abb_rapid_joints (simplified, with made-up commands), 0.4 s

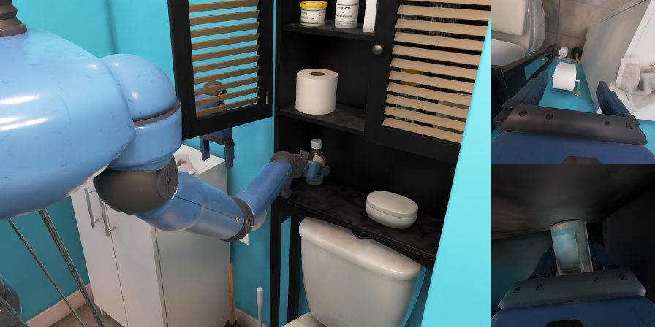R joints -15 43 51 -22 -31 24, 854 -53 939, 90 5 -42, -5 100 0, 58. L joints 0 49 65 0 -114 0, 682 216 952, 0 0 -100, 0 100 0, 94. Torso joints 630. Camera -233 -682 1576, 68 58 -45, 64 -77 -2
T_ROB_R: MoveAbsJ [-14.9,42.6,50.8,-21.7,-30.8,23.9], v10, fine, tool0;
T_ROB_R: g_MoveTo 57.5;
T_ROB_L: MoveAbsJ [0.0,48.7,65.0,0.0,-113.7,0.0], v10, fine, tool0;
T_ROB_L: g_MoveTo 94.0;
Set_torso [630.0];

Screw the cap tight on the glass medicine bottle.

T_ROB_R: MoveAbsJ [-15.2,39.8,58.4,-19.5,-35.4,21.2], v80, fine, tool0;
T_ROB_R: g_MoveTo 47.7;
T_ROB_L: MoveAbsJ [0.1,48.5,65.5,0.0,-114.0,6.7], v10, fine, tool0;
